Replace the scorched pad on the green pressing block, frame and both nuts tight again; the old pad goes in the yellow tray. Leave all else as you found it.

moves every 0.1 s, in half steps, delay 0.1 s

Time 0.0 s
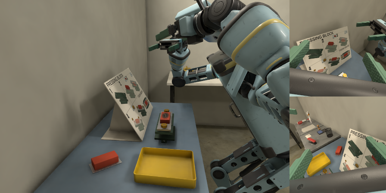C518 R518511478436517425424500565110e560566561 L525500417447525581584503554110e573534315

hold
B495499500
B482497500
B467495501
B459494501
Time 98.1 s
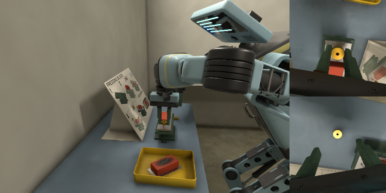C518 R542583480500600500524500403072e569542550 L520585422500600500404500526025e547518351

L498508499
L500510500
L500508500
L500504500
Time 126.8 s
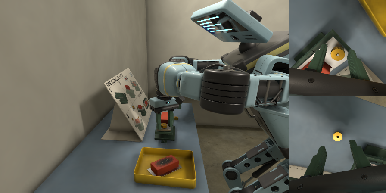C518 R542589480500600500535500406042e569544551 L520589422500600500409500459043e546529349

R500558500500466500500 L500464500e502490501
R502554501500470500500 L500458500500496500500e502490501
R500544500500480500500 L500464497500486500500
R499534502500490500500 L501472493500472500500
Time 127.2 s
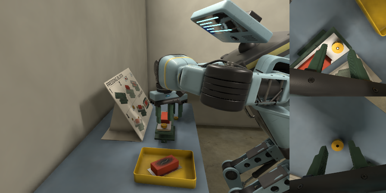C518 R542602480501600500556500417042e570551551 L520581422500600500410500456043e546527349

R500518500 L501480476500452500500
L502486456500434500500
L501492440500426500500e530504458
L500496432500424500500e535514451
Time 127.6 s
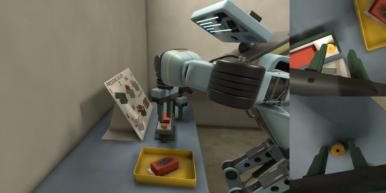C518 R542605480500600500558500419042e570553551 L520577415500600500435499424043e550524345

L501500430500424500500
L501500430501424498500
L500498432500422500500
L502500433500424500500
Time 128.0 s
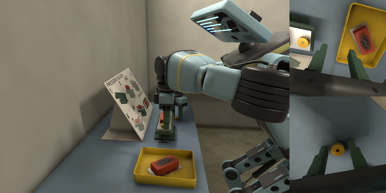C518 R542605480500600500558500419042e570553551 L520577401500600500481500402043e558526334

L502500438500432500500
L502500446500442500500e532518472
L499498459500454500500
L499500472500468500500
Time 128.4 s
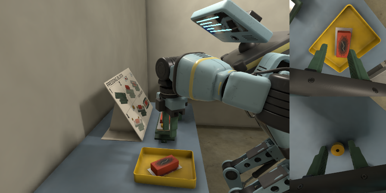C518 R542605480500600500558500419042e570553551 L521577386500600500537500407043e567529326

L500500487500484500500
L500500497
hold
L500500500
R500500500500500500477
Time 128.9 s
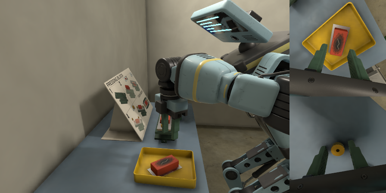C518 R542605480500600500558500419042e570553551 L521577384500600500547500412043e569530325

hold
hold
hold
R500496500
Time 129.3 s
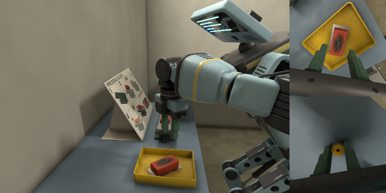C518 R542605480500600500558500419025e570553551 L521577384500600500547500412043e569530325

R500470500500500500493
R498440499500500500504
R498414499
R495402493
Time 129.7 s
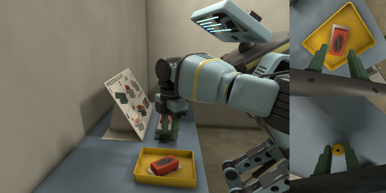C518 R542600480500600500558500419025e570550551 L521577384500600500547500412043e569530325

R475412473
R455436450
R440466433
R438490434
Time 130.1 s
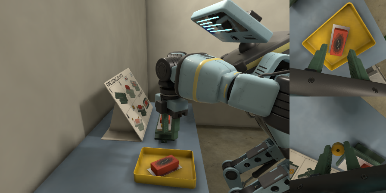C518 R536580474501600500558499419025e566539544 L521577384500600500547500412043e569530325

R456514453
R477526477500500503500
R492520494
hold
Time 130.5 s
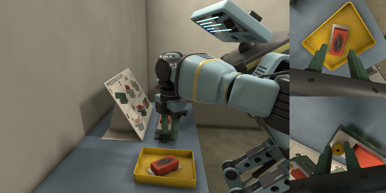C518 R527581464501600500558500419025e563539530 L521577384500600500547500412043e569530325

R500502500
hold
hold
R500504500
R499510502
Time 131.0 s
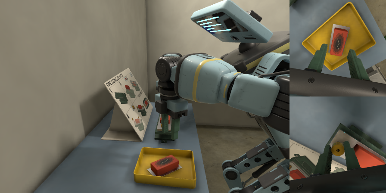C518 R527582464500600500558500419025e563539530 L521577384500600500547500412043e569530325

R499510502
R501504498
R501504498
R503506500
R502508501
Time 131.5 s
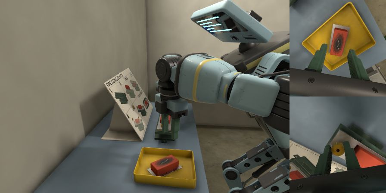C518 R526583464500600500558500419025e563540530 L521577384500600500547500412043e569530325

R500510500
R500500500500500500500
hold
hold
hold
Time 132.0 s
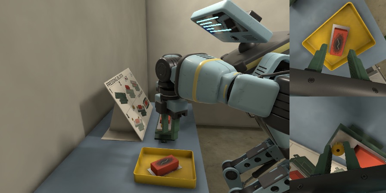C518 R526583464500600500558500419025e563540531 L521577384500600500547500412043e569530325

hold
hold
R499500502
R499502502
R500504500
R500506500
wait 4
R499504502
R502504501
hold
R503506500
R501506498
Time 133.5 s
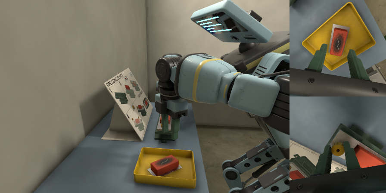C518 R526583464499600500558500419025e563540531 L521577384500600500547500412043e569530325

hold
R500504497
hold
R497506498
R497506500
